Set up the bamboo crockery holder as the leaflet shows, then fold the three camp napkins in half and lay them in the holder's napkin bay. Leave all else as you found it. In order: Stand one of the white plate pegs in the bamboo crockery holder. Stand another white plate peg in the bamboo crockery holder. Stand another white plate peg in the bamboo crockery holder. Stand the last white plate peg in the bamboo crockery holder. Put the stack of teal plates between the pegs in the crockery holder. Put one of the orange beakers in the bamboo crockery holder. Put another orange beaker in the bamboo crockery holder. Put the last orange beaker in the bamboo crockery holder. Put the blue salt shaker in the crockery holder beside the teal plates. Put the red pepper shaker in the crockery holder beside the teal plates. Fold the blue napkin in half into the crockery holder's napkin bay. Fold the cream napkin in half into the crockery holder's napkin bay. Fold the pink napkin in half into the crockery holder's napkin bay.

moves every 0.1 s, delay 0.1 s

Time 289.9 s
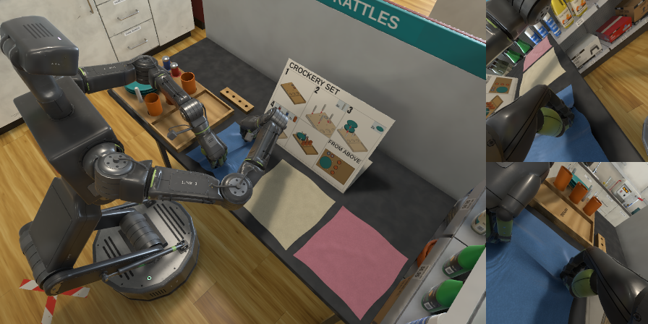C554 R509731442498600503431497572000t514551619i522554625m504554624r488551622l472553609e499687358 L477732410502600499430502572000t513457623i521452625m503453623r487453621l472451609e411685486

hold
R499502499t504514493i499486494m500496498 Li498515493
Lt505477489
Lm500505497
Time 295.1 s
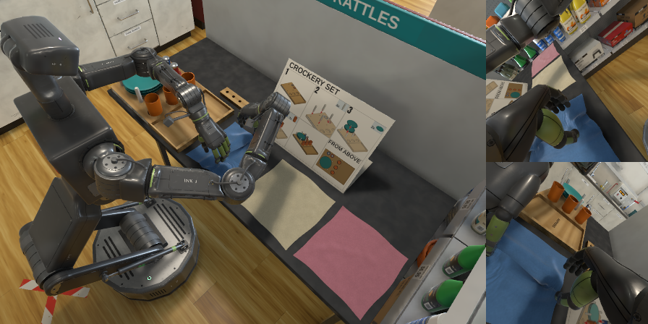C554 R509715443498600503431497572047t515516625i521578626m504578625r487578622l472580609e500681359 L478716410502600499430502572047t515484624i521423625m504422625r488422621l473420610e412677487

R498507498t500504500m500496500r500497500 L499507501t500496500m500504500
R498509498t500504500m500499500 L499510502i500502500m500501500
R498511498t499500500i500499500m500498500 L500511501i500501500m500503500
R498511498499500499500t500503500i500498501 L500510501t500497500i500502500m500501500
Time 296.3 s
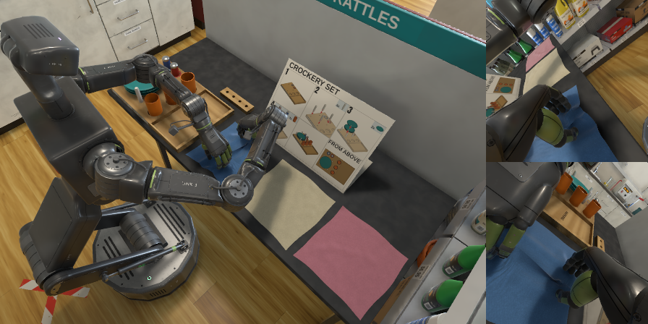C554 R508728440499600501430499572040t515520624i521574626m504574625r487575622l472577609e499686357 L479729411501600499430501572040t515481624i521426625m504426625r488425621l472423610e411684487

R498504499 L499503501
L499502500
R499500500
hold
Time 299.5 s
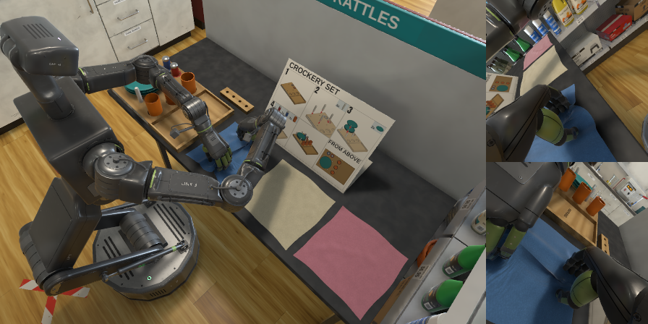C554 R508731440500600500430500572040t515519624i521574626m504574625r487575622l472577609e499687357 L479732412500600500430500572039t515480624i521426625m504426625r488425621l472423610e411684486

Lt500501500
Ri500499499 L499500500
Rt500505500i500494499m500496500r500495500l501495500 Lt500496500i500510500m500510500r500505500l500510500
Ri500495500 L499500500500500500500
Rm500496500r500495500l500495500 Li500505500m500505500r500505500l500504500
R498501500t500505500i500497500m500496500r500495500l500496500 Lt500496500i500506499m500502500r500505500l500502500
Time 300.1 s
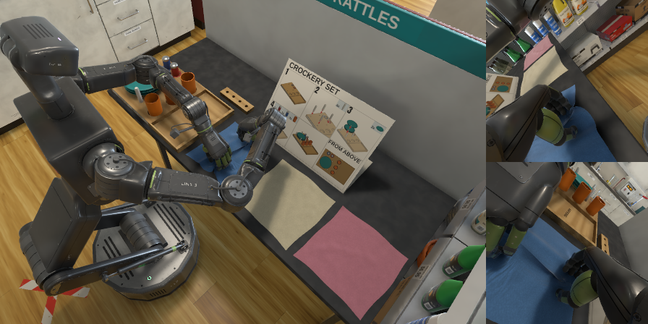C554 R508731440500600500430500572034t515521625i521569625m504570625r487570622l473572609e499687357 L479732411501600499430501572029t515476624i521431626m504434625r488430621l472432610e411685486

Rt500505500i500495500m500496500r500495500l500495500 Lr500505500
Rt500506500m500496500 Lt500496500
Rt500503499i500501500m500501500r500496500l500496500 Lt500499500i500502500r500506500l500505499
R498500500t500509499i500498500m500499500r500496500l500496500 Lt501495499i500504499m500502499l500505500
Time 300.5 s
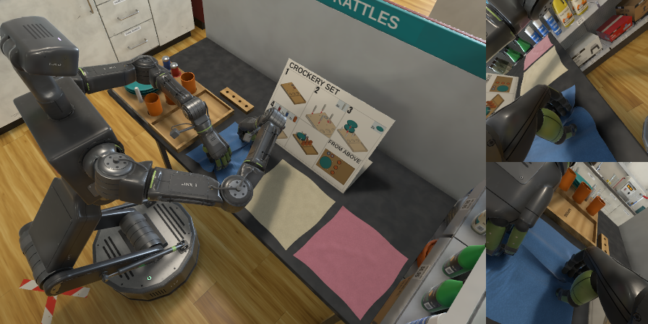C554 R508731440500600500430500572029t515522625i521565625m504566625r487565622l472567609e499687357 L479732412501600499430501572025t515473624i521432626m504435625r488436622l472433609e411685486

Rt500503499i499500500m500501500r500499500l500499500 L498501501t500499500i500502500m500501500
R498500501t500507499i500497500m500498500r500498500l500497500 Lt501495499i500504499m500501500
Rt501510498i500495499m500497500r500498500 Lt501492499i500506499m500502500
Rt501511498 Lt500502501i500501500m500500501r499497500l500497500
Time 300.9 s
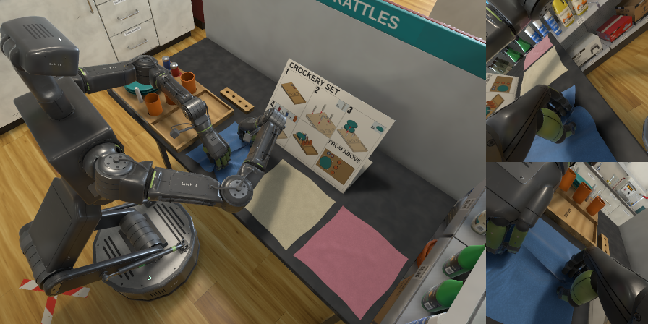C554 R508731440500600500430500572025t515526624i521564625m504566625r487562622l472564609e499687357 L479732412501600499430501572020t515470624i521433625m504436625r488439621l472437610e411685486

R498501500t501509498i500496499m500497499r500498500l500498500 Lt500499500i500503499m500501500r499501500l500501500
Ri500497499r500498500l500498500 Lt500497499i499505499m500502499r500503500l500503499
Rt500501500r500498500l500498500 Lt500502500i500502500m500499500r500497500l501497499
R500500499t499498501i500500501m500499500 Li500502500m500498500
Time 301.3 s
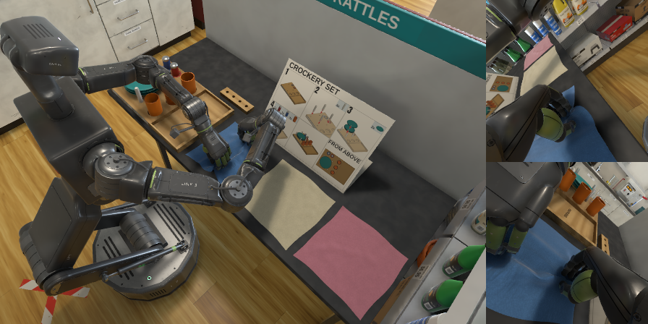C554 R508731440500600501430499572011t516536622i521559624m504564624r487559622l472561609e499687357 L479732412501600499430501572015t516466623i521435625m504438625r488440622l472438609e411685486

Rt499496501r500499500l500499500 Lt499505501l500495500
R499501500i500502501m500499501r500499500
Rt500497501i500501500r500498500l500498500 Li500502500
R499501500t500498501
Ri500502501
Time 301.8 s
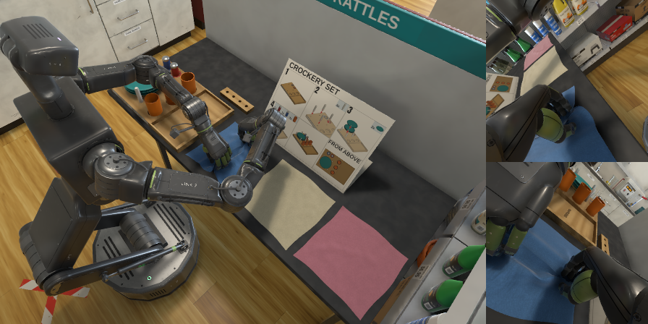C554 R508731440500600501430499572013t515533623i521559625m504563625r487557622l472559609e499687357 L479732412501600499430501572021t515471624i521435626m504435625r487435622l472433609e411685486

Li500502500
hold
Ri500501500m500499500 Li500503499
Rr500499500l500499500
hold
R499500499
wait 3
R499501500t500502500i500498500m500498500 Lt500496500i500505500m500504500r500505500l500505500
Rt500506498i500496499
Rt500507498i500495499m501497499 Lt500496500i500501500m500505500r500505500
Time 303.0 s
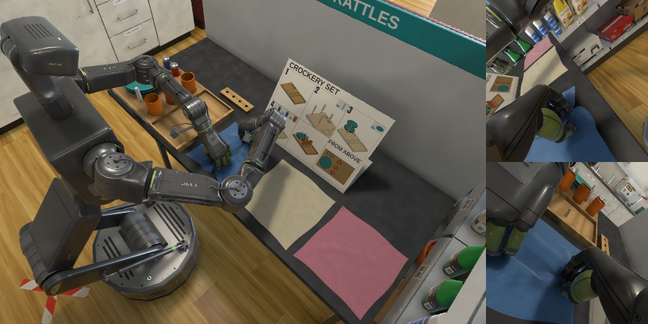C554 R508731440500600501430499572012t515534623i521558625m504562625r487556622l472558609e499687357 L479731412501600499430501572017t515469624i521436626m504438625r487438622l472437609e411685486

Rt500507498 L498501501t500496500m500505500r500505500l500505500
Rm500497499 Lt500496500i500500499m500505500r500505500
Rr500499500 Lt500496500m500505500r500505500l501505500
Rm500498500l500499500 Lt500496500m500505500r500505500l501505500
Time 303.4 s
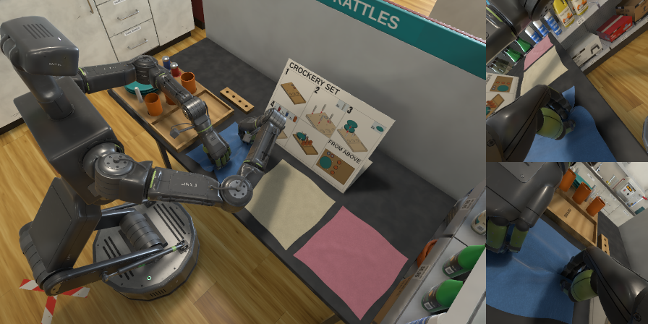C554 R508731440500600501430499572003t515539622i521556624m504559624r487556622l472558609e499687357 L479732412501600499430501572011t515464624i521434625m504444625r487444622l472442609e411685486

Ri500498500 Lt500496500m500505500r500505500l500505500
Rt500502500r500499500 Lt500495500i499500500m500505500r500505500l500505500
R499501499m500499500l501499500 Lt500494500m500506500r500506500l500505500
Rt501503499i500497499r500499500 Lt500495500m501501499l500504500
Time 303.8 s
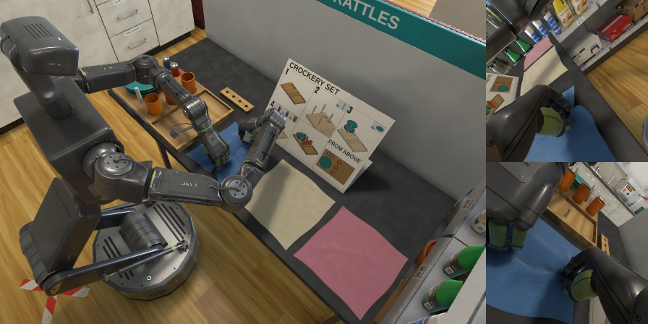C554 R508731440499600501430499572003t515540622i521556625m504558624r487554622l472556609e499687357 L479731412501600500430501572005t515460625i521435625m503447626r487450622l472448609e411685486

Rm500498500r500499500l500499500 Lt500494500
Rr500499500l500499500 L498501501t500493499i501500500
Lt500495499m500502499r500494500l500498500
Lt500494497i500504499m500504499l500494500
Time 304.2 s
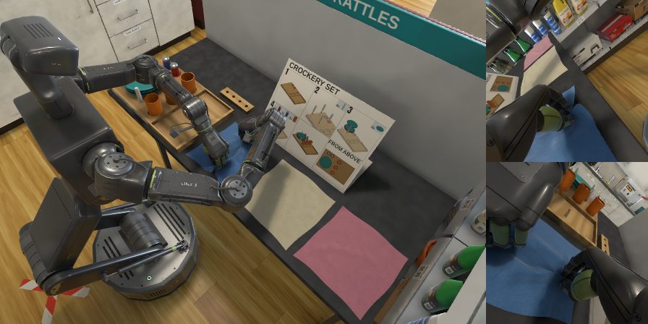C554 R508731440500600501430499572002t516540622i521555624m504557624r487553622l472555609e499687357 L479731412501600500430501572003t515457625i521434625m504445626r487452622l472450609e411684486

R500501499 Lt501490495i500506498m500506498
hold
Li500504499
hold
hold
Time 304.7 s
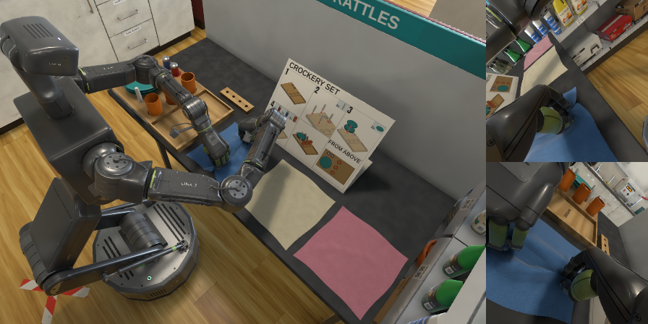C554 R508731440500600501430499572001t516540622i521555624m504557624r487553622l472555609e499687357 L479731412501600500430500572000t516457624i521437624m504446626r487447622l472445609e411684486

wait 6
R499500499 L499500500
L499499500
R499498499 L499498500
R499496499 L499496500
R499494500 L498494500
R499493501t500503500 L498493499
R498493501r500499500 L499493500
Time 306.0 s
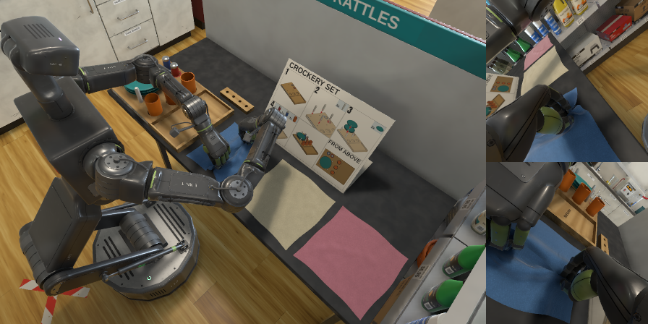C554 R508730440500600500430500572001t516540622i521555624m504556624r487553622l472555609e499686356 L479730412500600500430500572000t516456624i521437624m504446626r487447622l472445609e411684486

R498493501 L499493500
R499493500t500504499i500497499m500499500l500499500 L499493500
R499493500r500499500 L498493500
R499493500i499496499 L498493500
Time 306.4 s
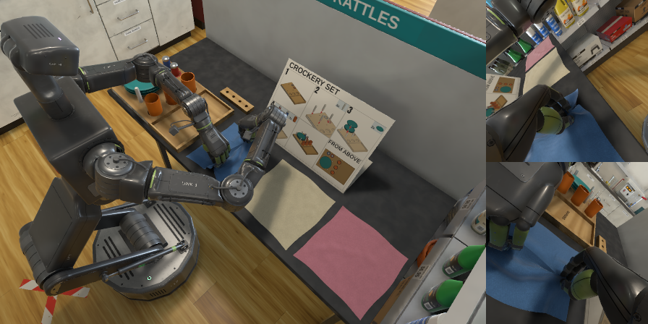C554 R508727440500600500430500572000t516541622i521555624m504556624r487552622l472554609e499685356 L479727412500600500430500572000t516456624i521437625m504446626r487447622l472445609e411682487

R499493500m500499500l500499500 L499494500
R499493500 L499494500
R499493500m500499500r500499500 L499493500
R499493500t501504499i500495499l500499500 L498493500
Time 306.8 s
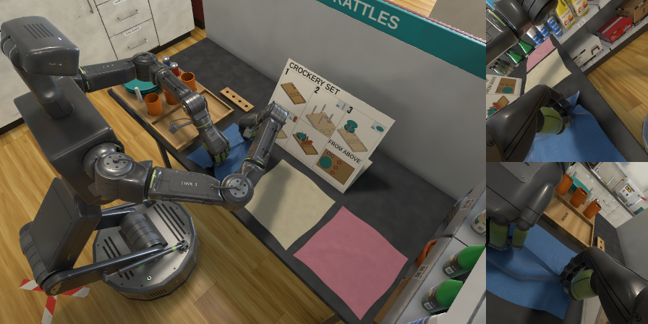C554 R508725440500600500430500572000t515541623i520555625m504555624r487552622l472554609e499685357 L479725412500600500430500572000t516456624i521437625m504446626r487447622l472445609e411681487

R499494500 L498494500
R499495500m500499500 L499495500
R498496500t501506499r500499500l500499500 L499495500
R498497500i500495498
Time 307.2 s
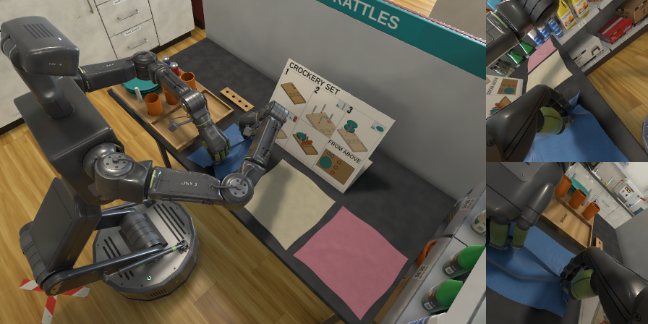C554 R508723440500600500430500572000t515540623i521554625m504554624r487551622l472553609e499684357 L479723412500600500430500572000t516456624i521437625m504446626r487447622l472445609e412680487

Rm500499500
Rt500506498i500494498m500498500r500499500l500499500
hold
Ri499493498r500499500
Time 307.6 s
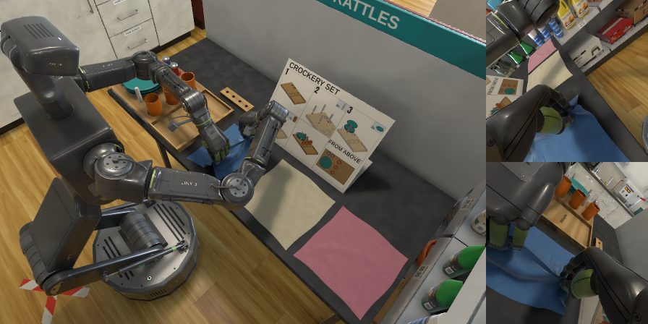C554 R508723440500600500430500572000t516541623i522555625m504553625r487549622l472551609e499684357 L479723412500600500430500572000t516456624i521437625m504446626r487447622l472445609e412680487

Rt500507498r500499500l501499500
hold
Rm500499500r500499500
Rm500498499l500499500
Ri500492497r500499500
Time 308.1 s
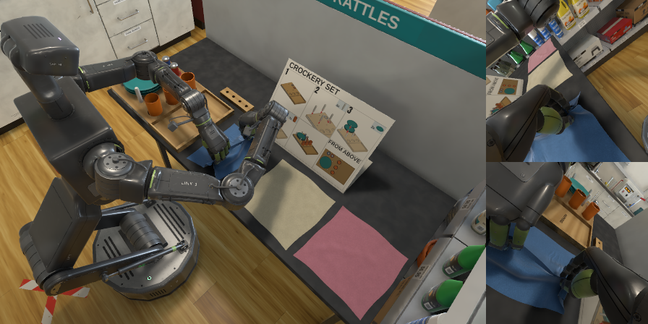C554 R508723440500600500430500572000t515541624i521555626m504553625r487548622l473551609e499684357 L479723412500600500430500572000t516456624i521437625m504446626r487447622l472445609e412680487

hold
hold
Ri499493498
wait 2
Rt501508497i499493498l500499500
hold
Lt500491497
Ri499493497
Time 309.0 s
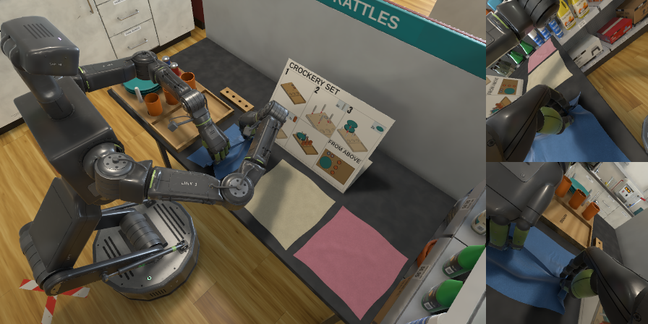C554 R508723440500600500430500572000t515540624i521554626m504552624r487548622l472549609e499684357 L479723412500600500430500572000t516456624i521437625m504446626r487447622l472445609e412680487

hold
Rt501509497
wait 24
R499497501 L498497500
R499495501 L498495500
R498492501 L498493501
R497490501 L498491501
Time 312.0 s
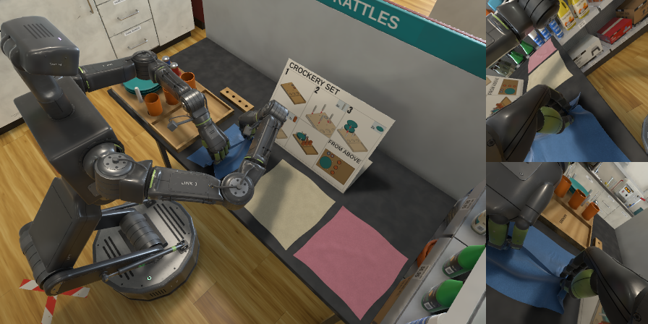C554 R508722440500600500430500572000t515541624i521554626m504552624r487548622l472549609e500683357 L478722412500600500430500572000t516456624i521437625m504446626r487447622l472445609e412679487

R497488502 L497488502
R497486503 L497486502
R497485503 L497486502
R497486502 L497486502
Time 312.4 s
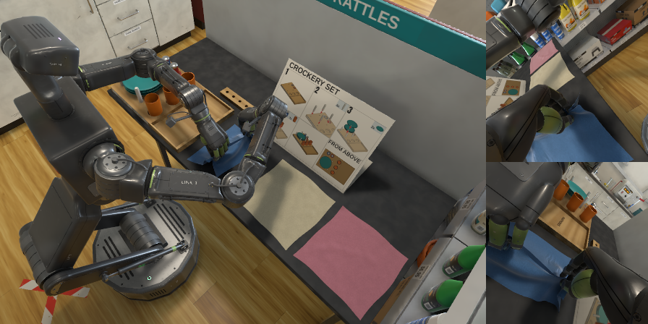C554 R507717441500600500430500572000t515541624i521554626m504552624r487548622l472549609e500681358 L478717413501600500430500572000t516456624i521437625m504446626r487447622l472445609e411677488

R497486502 L497486502
R497485503 L497486501
R497485503 L497486502
R497486502 L496486502
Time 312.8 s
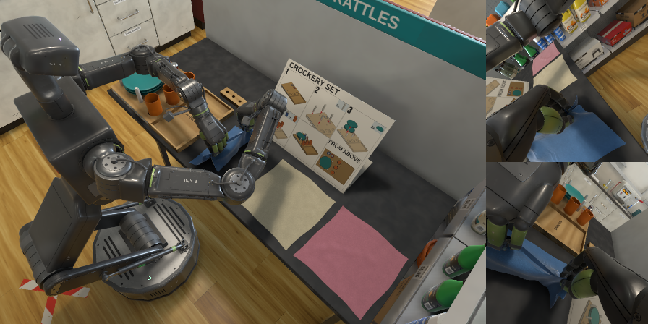C554 R506711442500600500430500572000t515541624i521554626m504552624r487548622l472549609e500679359 L477712413500600500430500572000t516456624i521437625m504446626r487447622l472445609e411674489

R497486502 L497486502
R497485503 L497485501
R497485503e501491503 L497486502e500490501
R497486503 L497486502
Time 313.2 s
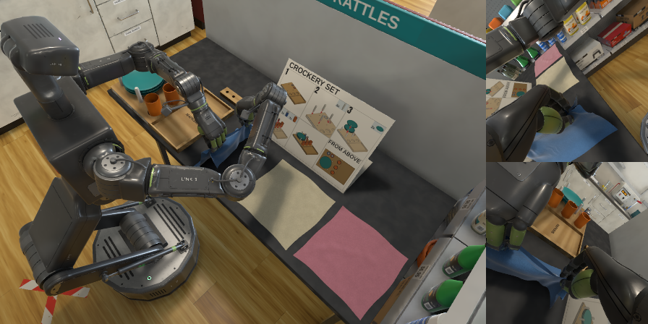C554 R506706443500600500430500572000t515541624i521554626m504552624r487548622l472549609e501676361 L476706414500600500430500572000t516456624i521437625m504446626r487447622l472445609e411671489

R497486502 L497486502
R497486502 L496486501
R497486502 L497486502
R497486503 L497486502
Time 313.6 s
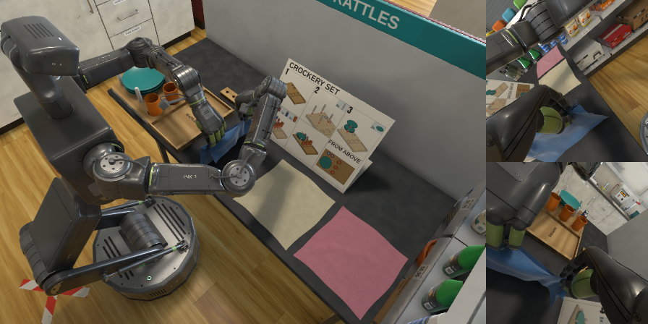C554 R505700444500600500430500572000t515541624i521554626m504552624r487548622l472549609e501674362 L476701415500600500430500572000t516456624i521437625m504446626r487447622l472445609e411667490

R498486503 L497487501
R498488502 L497489501
R498490502 L497491501
R498492502 L497492501
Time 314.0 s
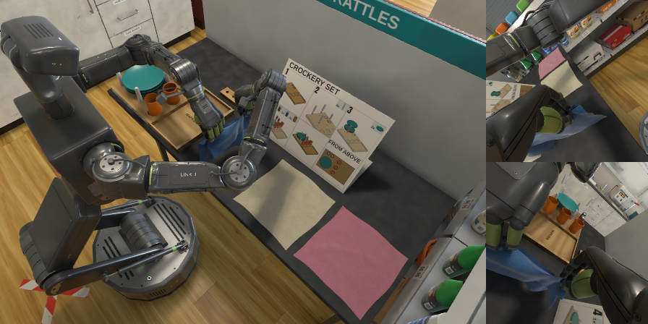C554 R504695445500600500430500572000t515541624i521554626m504552624r487548622l472549609e501672364 L475696416500600500430500572000t516456624i521437625m504446626r487447622l472445609e411665490

R498494501 L498493501
R498495500 L498495500
L498497500
hold
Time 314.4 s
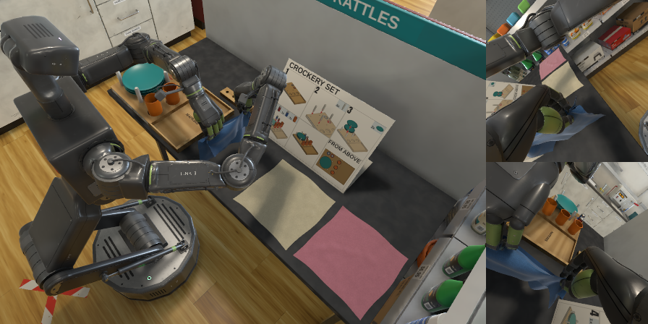C554 R504693445500600500430500572000t515541624i521554626m504552624r487548622l472549609e501671364 L475694416500600500430500572000t516456624i521437625m504446626r487447622l472445609e411664490

hold
L499499500
hold
hold
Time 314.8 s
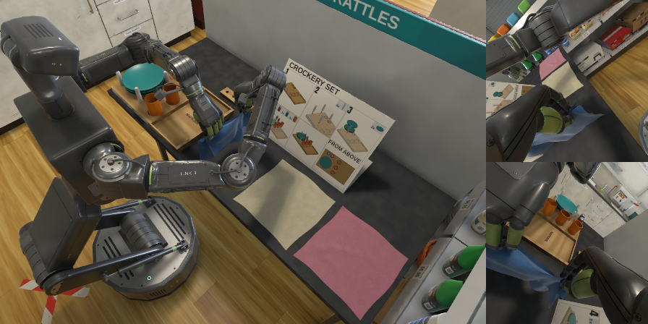C554 R504693445500600500430500572000t515541624i521554626m504552624r487548622l472549609e501671364 L475694416500600500430500572000t516456624i521437625m504446626r487447622l472445609e411664490

hold
hold
hold
hold
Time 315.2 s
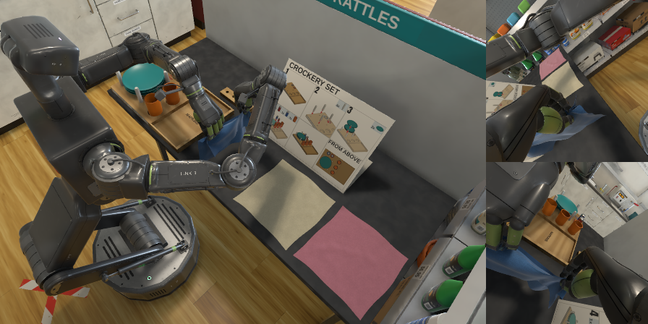C554 R504693445500600500430500572000t515541624i521554626m504552624r487548622l472549609e501671364 L475694416500600500430500572000t516456624i521437625m504446626r487447622l472445609e411664490

hold
R497498502 L497498501
R496498504 L496498503
R495497505 L494498505
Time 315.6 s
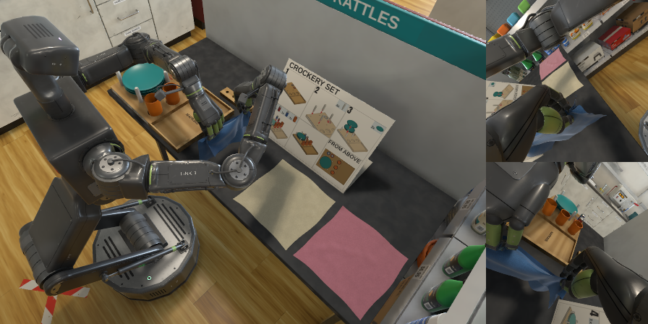C554 R504693445500600500430500572000t515541624i521554626m504552624r487548622l472549609e501671365 L474694416500600500430500572000t516456624i521437625m504446626r487447622l472445609e410664491

R494497506 L493498506
R492497508 L492497508
R490497510 L491497509
R489496511 L489496511
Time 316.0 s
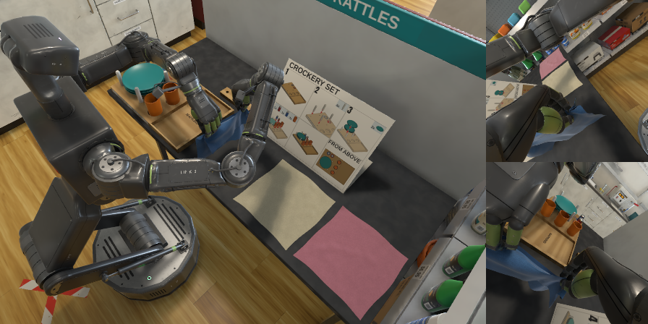C554 R501692448500600500430500572000t515541624i521554626m504552624r487548622l472549609e501671367 L472693419500600500430500572000t516456624i521437625m504446626r487447622l472445609e407664494

R488495512 L487496512
R487495513 L487496513
R487496514500499499500 L488496513500499500500
R488496513e498495511 L488496513e487496511
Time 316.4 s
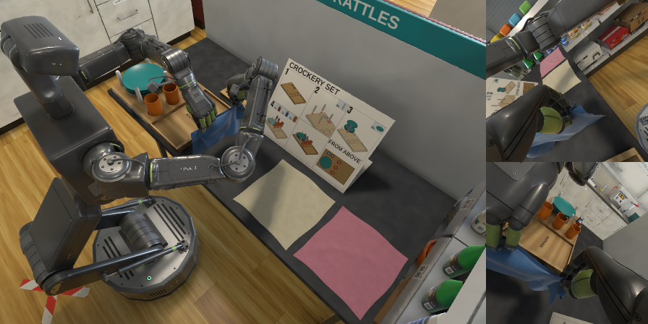C554 R497691453500600500430500572000t515541624i521554626m504552624r487548622l472549609e500670371 L468692424500600500430500572000t516456624i521437625m504446626r487447622l472445609e404665497

R487496513e498495510 L488496513e487497511
R487496512 L487496512
R487497513 L487497512
R488496513 L487497513
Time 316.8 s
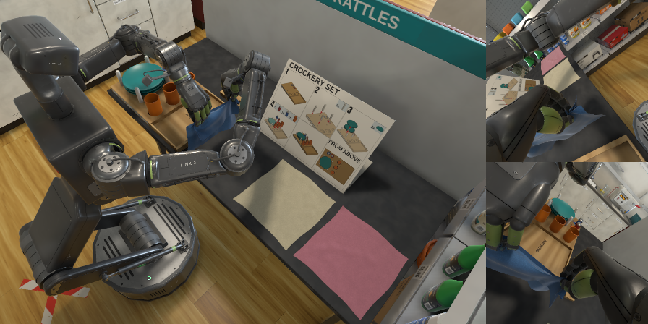C554 R491690459500600500430500571000t515541624i521554626m504552624r487548622l472549609e499668376 L462691430501600500430500571000t516456624i521437625m504446626r487447622l472445609e397664503

R487497513 L487498513
R487498513 L487498513
R487499513 L487499512
R487500512 L487500512
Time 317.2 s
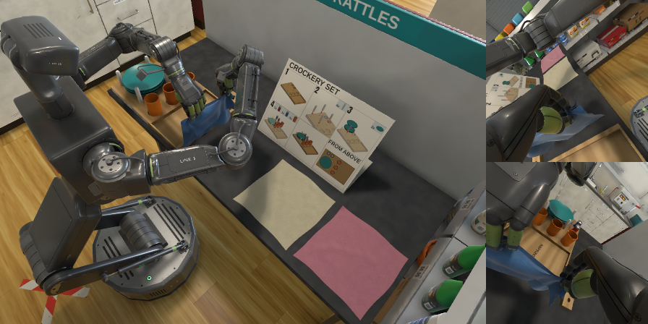C554 R486689465500600500429500571000t515541624i521554626m504552624r487548622l472549609e498668381 L457690436501600500430501571000t516456624i521437625m504446626r487447622l472445609e391665507

R487500512 L487500512
R487500512 L487500512
R487500512 L486500512
R487502512 L487502512
